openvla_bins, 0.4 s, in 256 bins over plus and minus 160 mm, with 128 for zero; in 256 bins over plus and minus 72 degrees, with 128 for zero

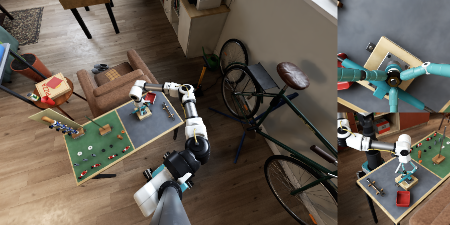R -235 -15 1201, 0 41 91, -82 51 -23, 24, tips 0 -19 168, 16 9 168, -16 9 167. Camera 1165, 0 -42 -91

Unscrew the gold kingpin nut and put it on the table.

128 128 128 128 128 128 32 128 130 128 126 127 128 130 127 128
